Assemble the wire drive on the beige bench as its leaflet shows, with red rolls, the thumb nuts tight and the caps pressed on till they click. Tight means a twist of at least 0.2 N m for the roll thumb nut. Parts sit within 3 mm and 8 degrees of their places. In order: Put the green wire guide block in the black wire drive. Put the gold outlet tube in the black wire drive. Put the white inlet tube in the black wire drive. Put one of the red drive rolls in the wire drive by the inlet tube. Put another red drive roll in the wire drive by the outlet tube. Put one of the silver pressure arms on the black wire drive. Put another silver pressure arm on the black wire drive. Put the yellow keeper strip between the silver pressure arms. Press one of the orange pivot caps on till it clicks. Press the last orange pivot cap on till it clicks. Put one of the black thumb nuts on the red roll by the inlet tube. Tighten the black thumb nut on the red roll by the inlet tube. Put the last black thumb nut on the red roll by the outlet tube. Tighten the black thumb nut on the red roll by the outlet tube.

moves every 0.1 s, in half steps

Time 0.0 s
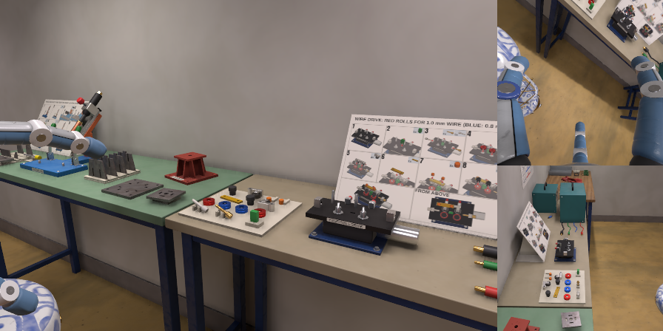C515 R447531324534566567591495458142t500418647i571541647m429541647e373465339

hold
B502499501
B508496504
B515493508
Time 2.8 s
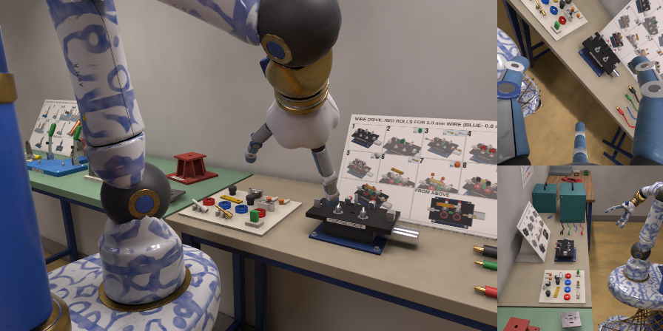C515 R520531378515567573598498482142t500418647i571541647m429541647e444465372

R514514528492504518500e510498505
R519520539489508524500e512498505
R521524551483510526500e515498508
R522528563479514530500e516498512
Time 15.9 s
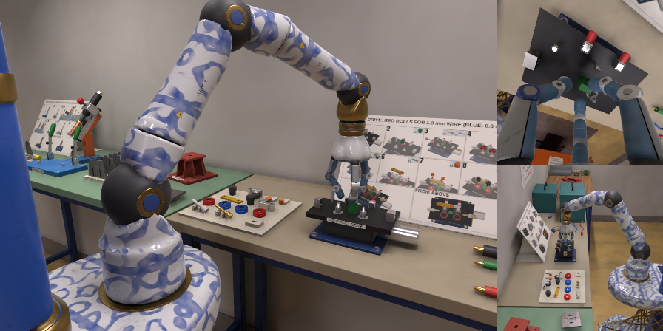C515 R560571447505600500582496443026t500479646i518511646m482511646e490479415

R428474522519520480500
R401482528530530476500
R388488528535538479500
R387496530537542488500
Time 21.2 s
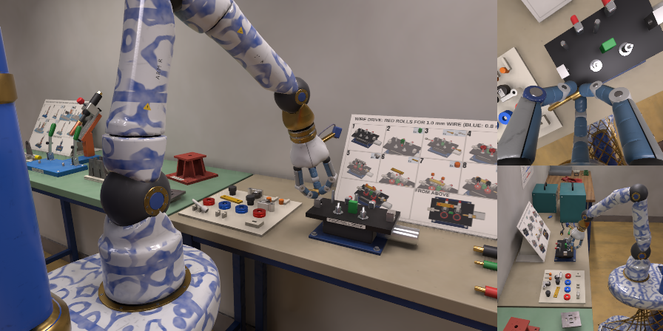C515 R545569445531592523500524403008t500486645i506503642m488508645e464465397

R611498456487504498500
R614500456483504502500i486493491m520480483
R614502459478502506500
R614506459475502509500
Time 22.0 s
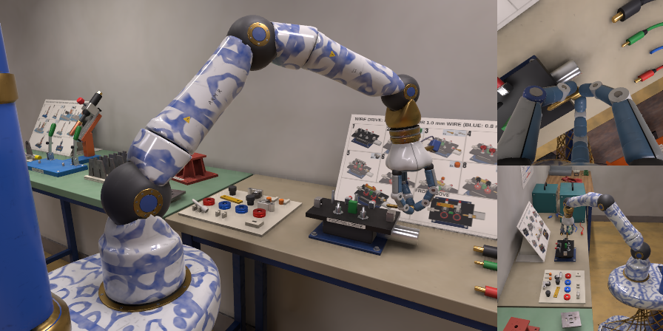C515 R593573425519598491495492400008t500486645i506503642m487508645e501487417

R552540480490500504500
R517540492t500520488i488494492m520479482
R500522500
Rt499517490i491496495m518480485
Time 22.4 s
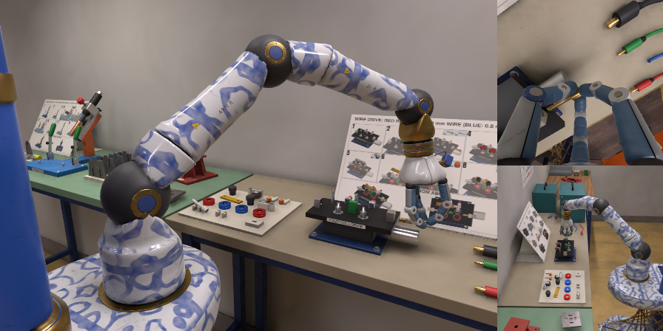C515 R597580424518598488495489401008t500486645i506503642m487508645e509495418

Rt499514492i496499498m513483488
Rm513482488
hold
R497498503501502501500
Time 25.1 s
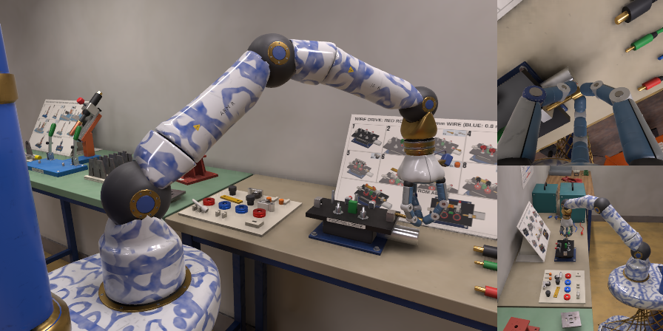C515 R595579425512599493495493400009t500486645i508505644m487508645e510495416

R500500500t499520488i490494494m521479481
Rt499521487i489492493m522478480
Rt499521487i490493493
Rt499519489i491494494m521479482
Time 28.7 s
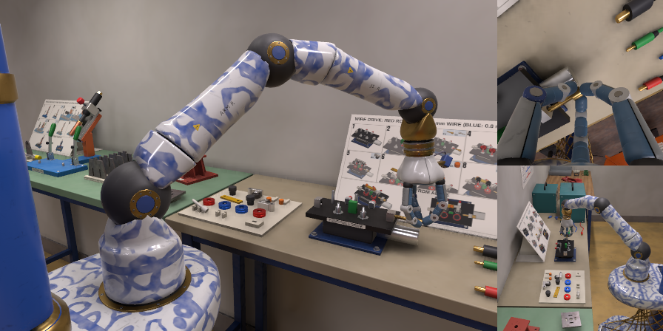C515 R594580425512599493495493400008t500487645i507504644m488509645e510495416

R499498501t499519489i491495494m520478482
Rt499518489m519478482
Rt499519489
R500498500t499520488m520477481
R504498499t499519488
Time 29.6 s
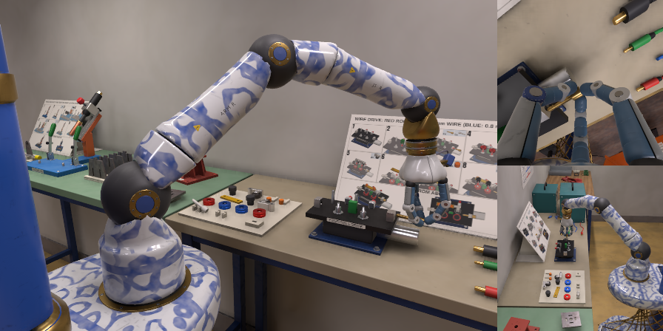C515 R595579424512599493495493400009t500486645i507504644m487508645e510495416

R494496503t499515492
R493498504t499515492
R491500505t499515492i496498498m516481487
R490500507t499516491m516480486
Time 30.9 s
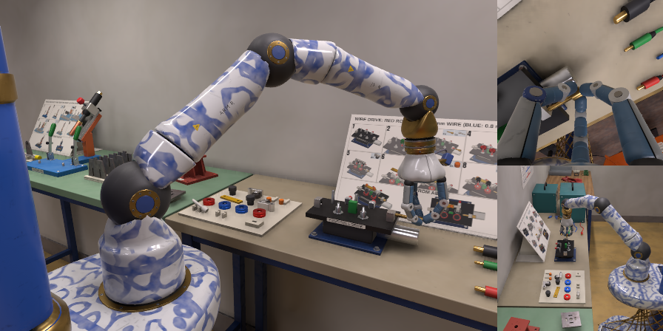C515 R595578424512599493495493400008t500487645i507504643m488508645e510495416

R507502499t498516491i494497496m516479485
R505504506t499512494i498499499m512483490
R501504507t499513493m513483489
R496502504t499515492m515482487
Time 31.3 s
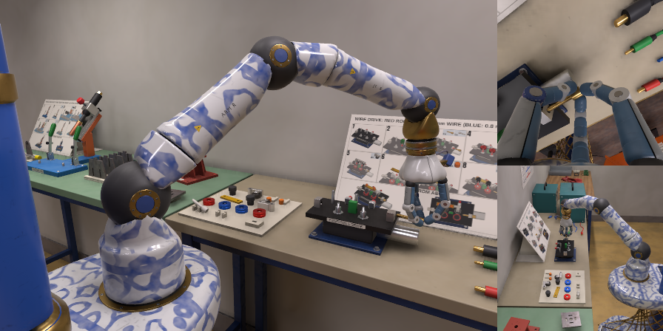C515 R596579425512599493495493400009t500486645i507504644m487508645e511496416

R493500504t499515492
R491500505t499515492i497499498
R491500505t499515492i496498498m516481487
R500498500t499518490i492496495m518480484
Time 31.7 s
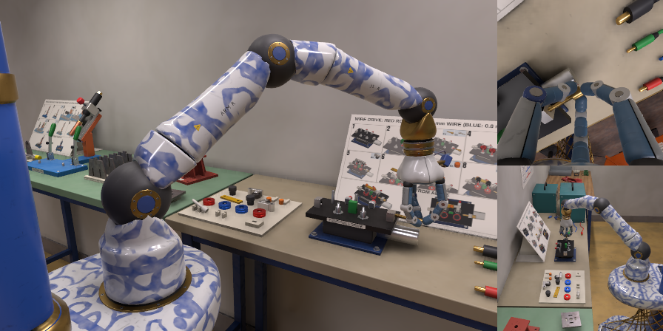C515 R595579425512599493495493400009t500486645i508505644m488509645e510495417

Rt499518489i491495494m519479483
Rt499518489
Rt498518489i492496495m519478483
Rt498518490m518479484
Rt498517490
Rt498519489i490495494m520478482
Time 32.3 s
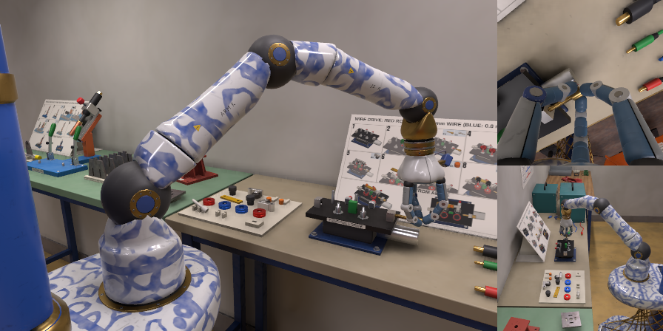C515 R595579425512599493495493400008t500487645i507504643m488509645e510495416

R503500497t498519488
R507498496t498519489
R506494495t498515492i496498498m514480487
R500492497t499513493i498499499m512482489
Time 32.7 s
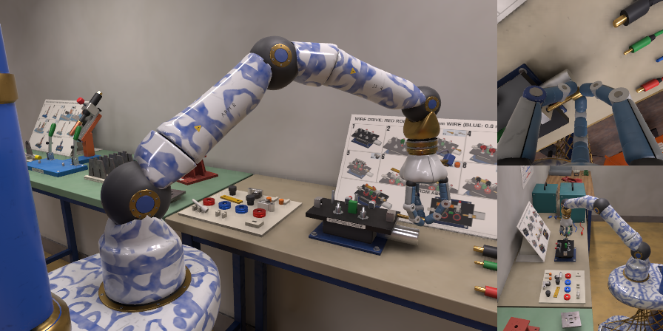C515 R596579425512599493495493400008t500486645i507504644m487508645e511496416

R499490499t499514492m514482488
R496494501t499514492m515482487
R494498503t499515492
R491498505t499515492
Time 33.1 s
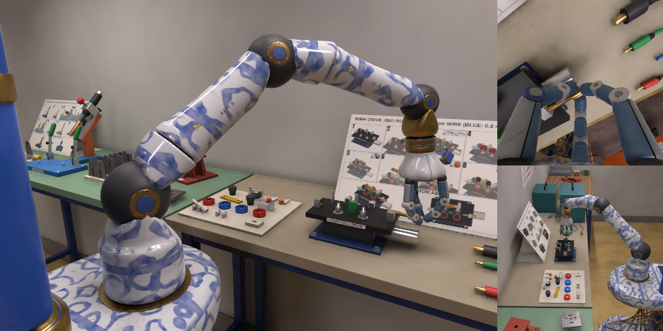C515 R595578425512599493495493400009t500486645i507504644m487508645e510495416

R491498505t499515492
R490500507t499515492i496498498m516481487
R500500500t499517490i493496495m518480484
Rt499517490i492496495m518479484
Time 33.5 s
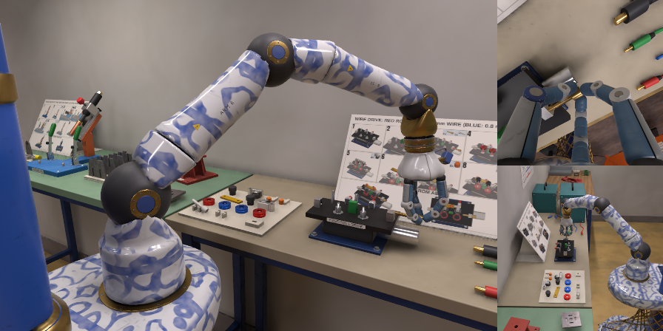C515 R595578425512599493495493400008t500487645i507504644m488509645e510494416

Rt499517490
Rt498517490i493497496
Rt498517490
Rt498517490
R500498500t498520488i490495494m521477481
R504498499t498520488
R507500496t498519489m520477482
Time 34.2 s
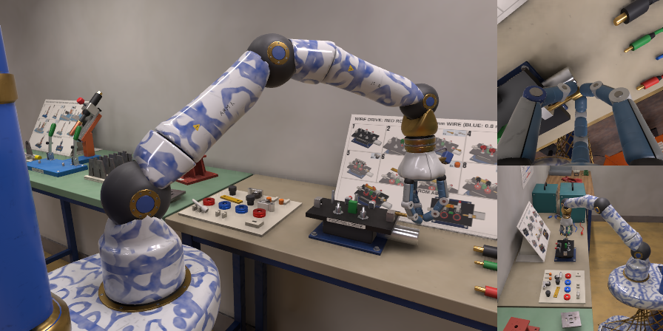C515 R595578425512599493495493400008t500487645i507504643m488509645e510495416

R507502499t498513493i497499498m513482489
R504502502t499512494i498499499m512483490
R498502504t499514493m515482488
R496500504t499514492m515481487
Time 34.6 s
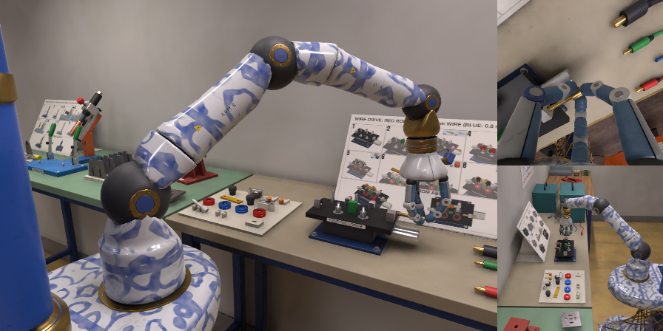C515 R596578425512599493495493400009t500486645i507504644m487508645e511496416

R493498504t499515492
R491500505t499515492
R490500507t499515492i496498498
R500498500t498518490i492496495m519479484
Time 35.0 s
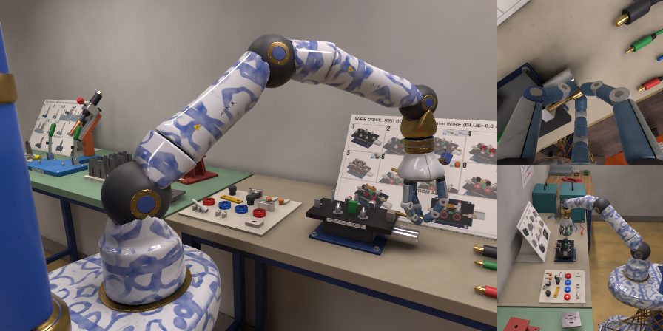C515 R595578426512599493495493400009t500486645i508505644m488509645e510495417

Rt498519489i490495494m520478483
Rt498519489i491495494m520478482
Rt498518489m519479483
Rt498518490m518479484
Rt498518490i492496495
Rt498519489i490495494m520478482
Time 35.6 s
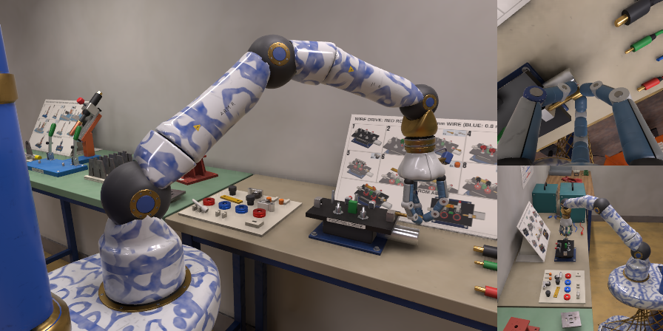C515 R595578426512599493495493400008t500487645i507504643m488509645e510495417

R503500497t498519489
R507500496t498519489
R505502493t498515492i496498498m514481488
R499506493t499513493i498499499m512483489
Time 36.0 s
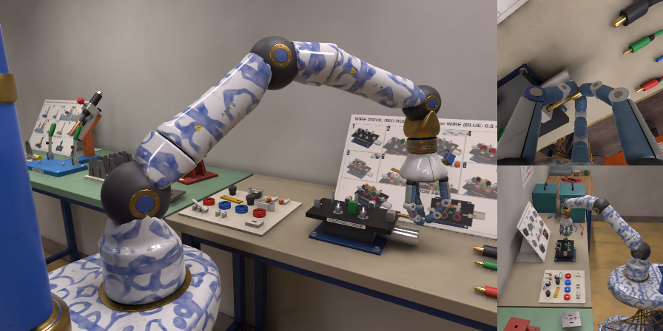C515 R596579425512599493495493400008t500486645i507504644m488508645e511496416

R496506493t499514492m514482488
R493506493t499515492m515482487
R494504497t499515492i497498498
R494500503t499515492
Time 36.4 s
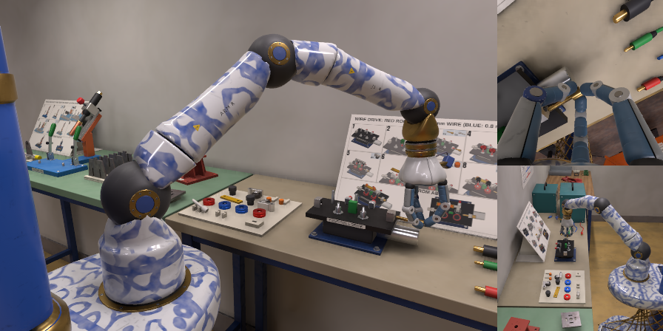C515 R595580424512599493495493400009t500486645i507504644m488508645e510495416

R493498504t499515492
R491498505t499515492
R491500505t499515492
R500500500t499516490i494497496m517480485
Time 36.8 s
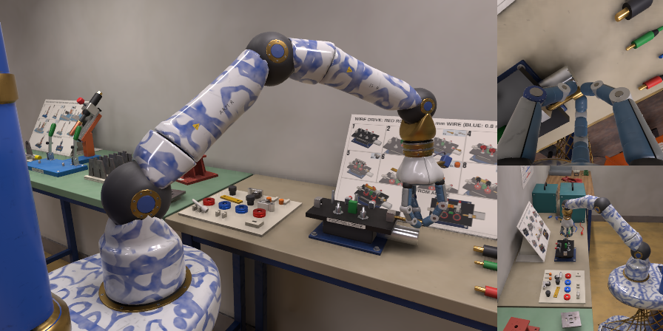C515 R594580424513599493495493400009t500487645i508505644m488509645e509494416

Rt499518489i491495494m519479483
Rt499518489
Rt499518489m519478483
Rt498517490i492496495m518479484
Rt498517490
Rt498518490i492495495m518478483
R501500499t498519489i490494494m520477482
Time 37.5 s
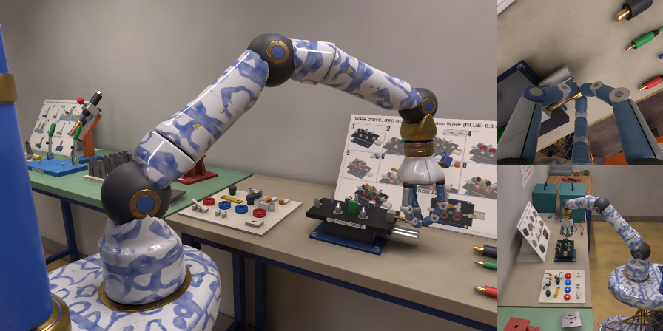C515 R594580424512599493495493400008t500487645i507504643m488509645e510494416

R504500496t498519489
R507500496t498513493i497499499m513482489
R506500500t499512494i498499499m512483490
R501502504t499514492m515482487
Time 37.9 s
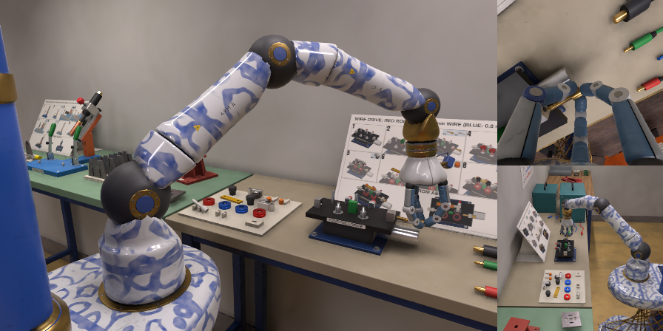C515 R595580424512599493495493400009t500486645i507504644m487508645e510495416

R497502506t499515492
R494500505t499515492
R491498505t499515492
R491498505t499515492i497498498
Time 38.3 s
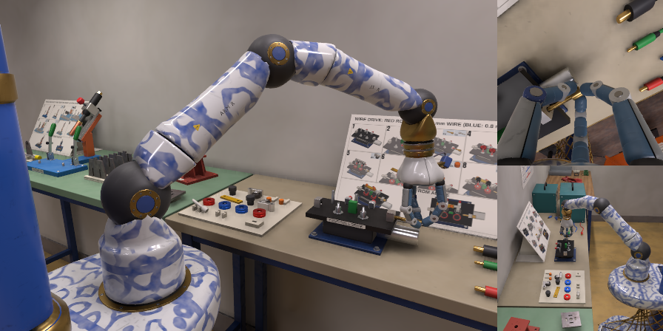C515 R594580425512599493495493400009t500486645i507504644m488508645e510495417

R491498505t499515492
R490500504t499515492
R488500505t499515492
R490500507t499515492
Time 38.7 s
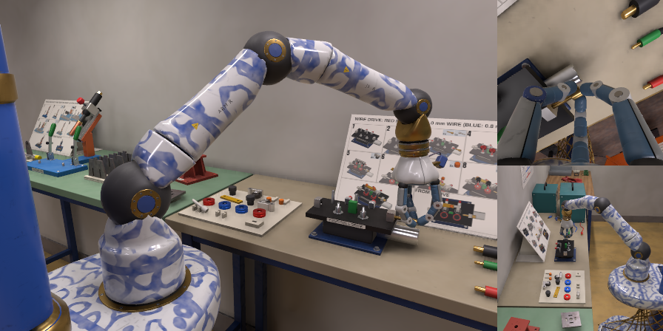C515 R592580426512599493495493400009t500486645i507504644m487508645e508493417

R490500507t498517490i494497496m517481485
R490500507t498517490
R500498500t498518489i492495494m519479483
R503500497t498518489i489494493m521478481
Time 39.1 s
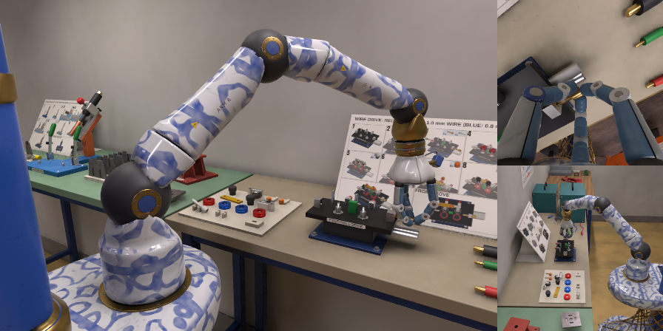C515 R591580427512599493495493400008t500486645i507504643m488508645e507493417

Rt498519489i490494494m521478482
Rt498518489m519479483
Rt498518489i491495494
Rt498518489
Rt498518490i492495495
R497500503t499513493i498499499m513483489
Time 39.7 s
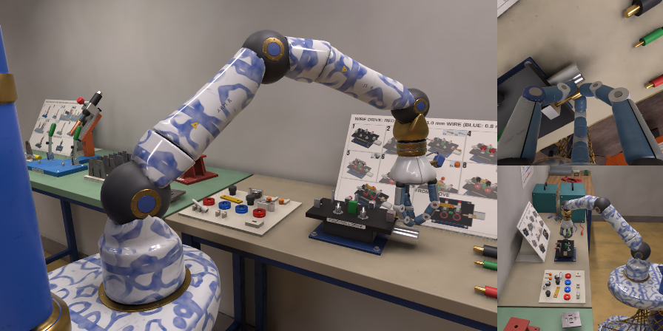C515 R591580427512599493495493400008t500486645i506504643m488508645e508493417

R493500504t499513494
R490500507t498515492i496498498m516481487
R488500508t498518490i493496496m518480485
R485502508500500503500t498520488i490494493m520479482
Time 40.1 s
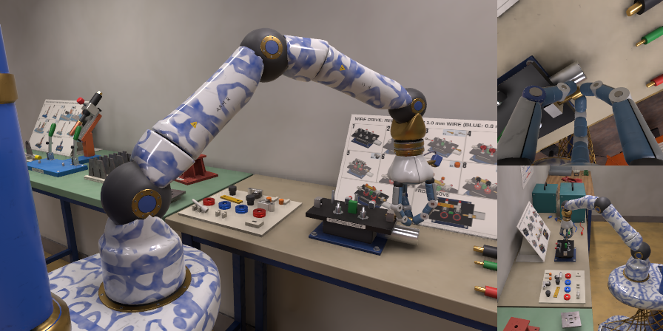C515 R590580428512599493495493400009t500486645i507504644m488508645e506492418

R485502508t498521487i490494493m521478481
R488502508t498519489
R487502506500500500500t498518490m519479484
R487502506t498518490
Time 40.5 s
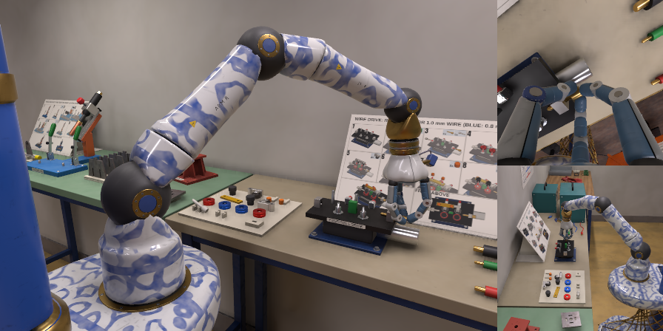C515 R588580429512599493495493400008t500486645i507504643m488508645e505491418

R487502506t498519489i491495494
R487502506t498519489m519479483
R488502505t498519489
R493504504t498519489
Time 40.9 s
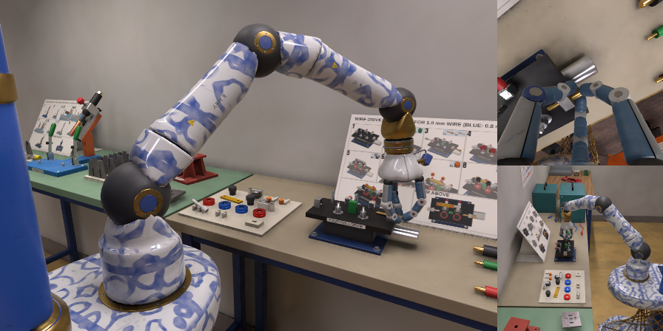C515 R586580430512599493495493400008t500486645i507504643m488508645e503490419

R496504501t498519489
Rt498519489
Rt498519489
Rt499513493i494497496m515485489
R497504500t500504498i498499499m504495498
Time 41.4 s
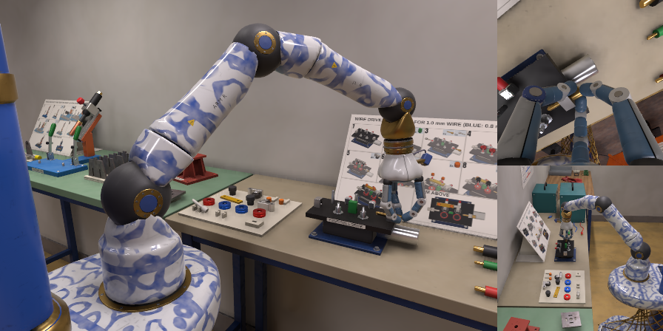C515 R586580430512599493495493400008t500486645i507504643m488508645e503490419

R499504499t500499500i501500500m499500500
Rt500499500i501501500m499500500
R499502499t500499500i502501500m498501500
R500500500t500498500i502502500m498501500
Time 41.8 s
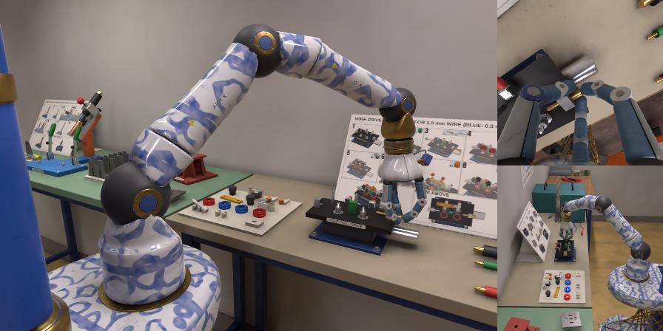C515 R586580430512599493495493400013t500484645i509505643m486510645e504490419

R501498499t500495500i507504501m495502500
Rt500493501i508505502m494502501
Rt500493501i508505502m496501501
R500498500t500497501i506504502
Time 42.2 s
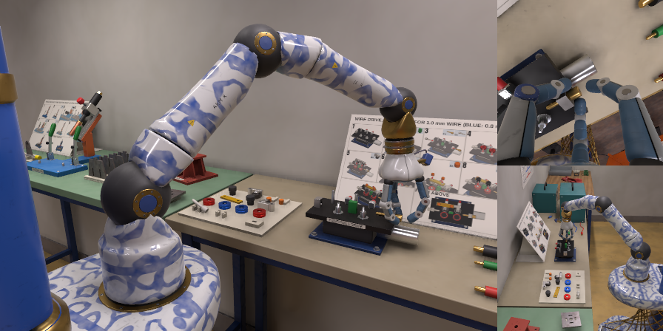C515 R586579430511599493495493400027t500477646i516510645m481511646e504490419

Rm499500501
hold
hold
R500484500
R494468503t500502500i499499500m502499500
